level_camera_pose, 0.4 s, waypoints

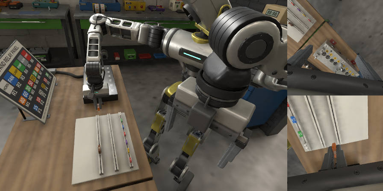R -181 554 592, 0 100 0, -96 0 -27, 8. L 123 267 198, 0 100 0, 75 0 -66, 110. Base. Camera 634, 5 62 78, 100 -8 0
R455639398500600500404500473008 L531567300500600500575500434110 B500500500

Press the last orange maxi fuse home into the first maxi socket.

R449639432500600500404500473000
